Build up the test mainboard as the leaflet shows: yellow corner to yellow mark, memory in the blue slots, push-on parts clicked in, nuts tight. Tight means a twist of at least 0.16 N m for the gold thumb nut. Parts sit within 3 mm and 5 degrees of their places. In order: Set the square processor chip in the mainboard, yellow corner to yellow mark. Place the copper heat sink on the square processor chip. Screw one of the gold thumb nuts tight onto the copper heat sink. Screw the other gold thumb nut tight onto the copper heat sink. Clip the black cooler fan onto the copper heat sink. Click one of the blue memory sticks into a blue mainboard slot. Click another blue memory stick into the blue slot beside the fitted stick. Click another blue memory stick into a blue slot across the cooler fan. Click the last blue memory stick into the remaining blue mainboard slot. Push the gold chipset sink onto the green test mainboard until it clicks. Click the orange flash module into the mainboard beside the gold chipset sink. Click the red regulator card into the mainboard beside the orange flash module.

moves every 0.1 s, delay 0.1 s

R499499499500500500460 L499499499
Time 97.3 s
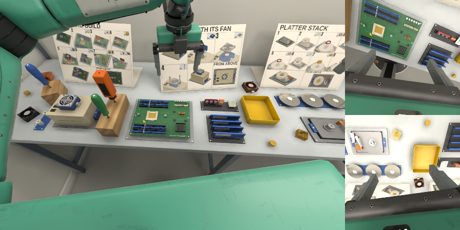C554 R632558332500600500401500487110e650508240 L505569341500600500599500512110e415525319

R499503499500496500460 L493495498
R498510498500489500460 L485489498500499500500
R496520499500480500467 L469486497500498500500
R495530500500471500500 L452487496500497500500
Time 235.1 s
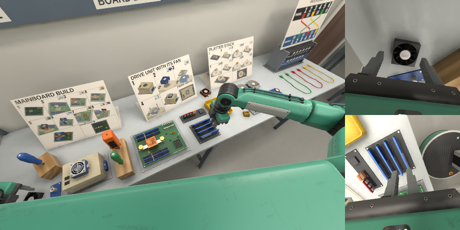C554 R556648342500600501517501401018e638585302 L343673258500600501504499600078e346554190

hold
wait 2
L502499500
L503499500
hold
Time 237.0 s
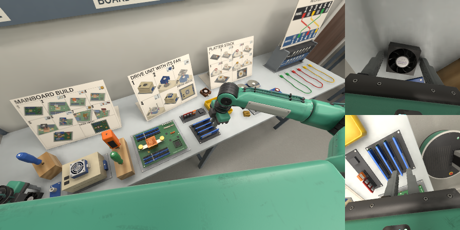C554 R556647342500600501517501401018e638584302 L343681259500600500503500600060e342553201

L501499499500500500490
L500499499500500500490
L501499499500500500490
hold
hold
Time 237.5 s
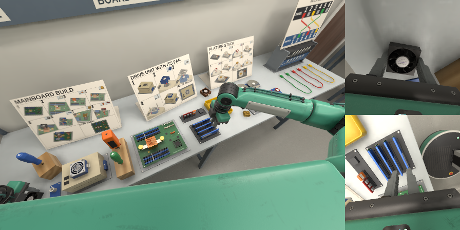C554 R555647342500600501517501401018e638584302 L343681259500600500503500600058e342553201

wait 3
L502487500
L505474501
L511458505
L516446510
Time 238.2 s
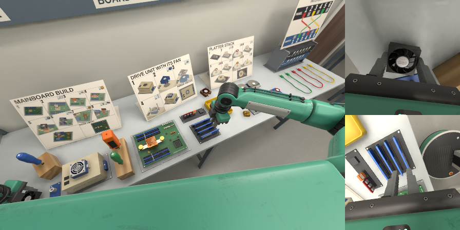C554 R556647342500600501517501401018e639584302 L344676260500600500503500600058e344552196

L519441516e509496477
L522442522e506502486
L527447529500500499500
L532452533
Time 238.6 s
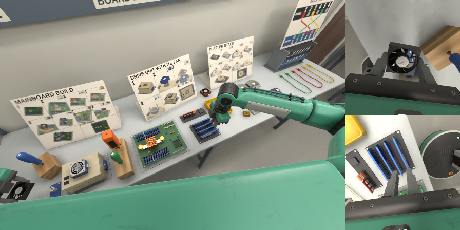C554 R555647342500600501517501401018e638584302 L351652267499600500504500600058e347550187

L537458535
L543463535
L548467534
L552470531
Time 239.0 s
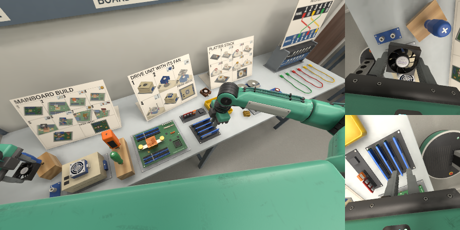C554 R555647342500600501517501401018e638584302 L369632283500600499504501600058e343552199

L555474527
L557476525
L560478522
Re499500501 L562480520501501500500e499503567
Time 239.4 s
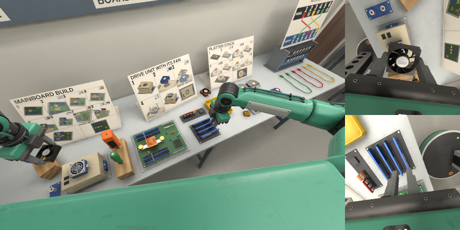C554 R555647342500600501517501401018e638584302 L389622293500600499504501600058e339555216

L562483518501507500500
L563485517500515499500
L565490515500519499500
L565494514500520499500e526500579
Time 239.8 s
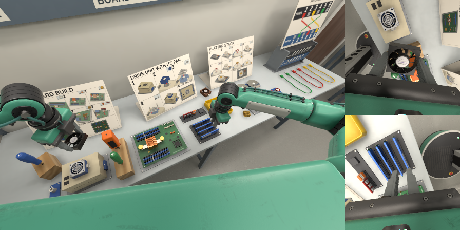C554 R555647342500600501517501401018e638584302 L415614301499600499515501599058e341556246

L565500513500520499500e533500577
L565506513500520499500
L562515514500520499500
L558524515501520499500
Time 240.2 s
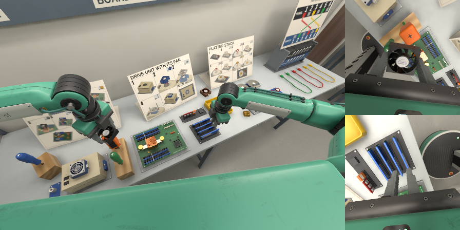C554 R555647342500600501517501401018e638584301 L443614307500600499544501590058e354557280

L550535515501520499500
L541545515500520500500e540525535
L531553516500520500500e534526525
L522558517501520499500
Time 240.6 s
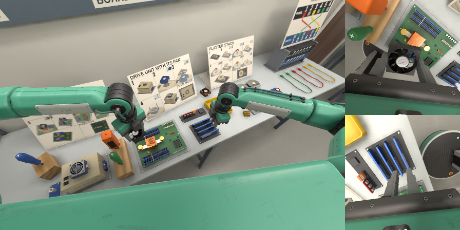C554 R555647342500600501517501401018e638584301 L465629314499600499568501573058e373566301

L512561516501519499500
L505558515501518499500
L500546512500515500500
L498532508500510500500
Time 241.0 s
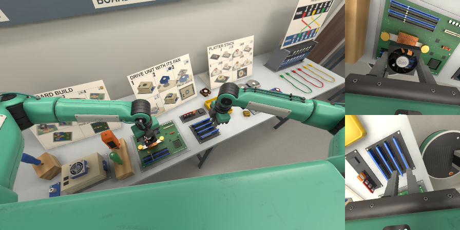C554 R555647342500600501517501401018e638584301 L472656322500600499588500548058e384580306

L497516503501505500500
L498505500
hold
hold
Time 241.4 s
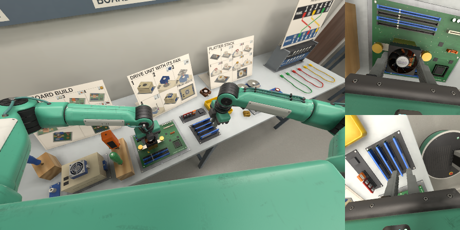C554 R555647342500600501517501401018e638584301 L472663324500600500591500542058e385582306

hold
L498499499
L497499499
L497499499
hold
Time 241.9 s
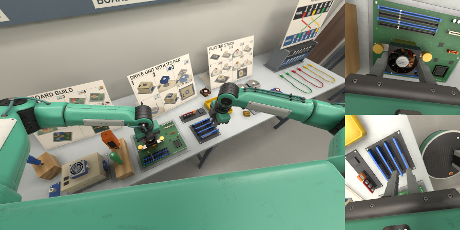C554 R555647342500600501517501401018e638584301 L471663324500600500591500542058e384582305

hold
L501503499
L503507498501500500500
L502509498
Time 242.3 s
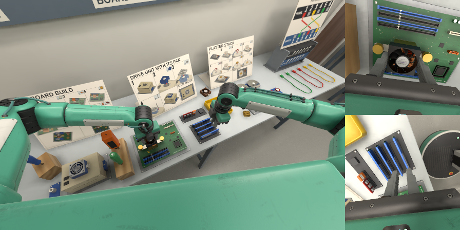C554 R555647342500600501517501401018e638584301 L472664324500600500591500542058e385583305

L500509499501500500500
L499509499
L499508499
L499511499
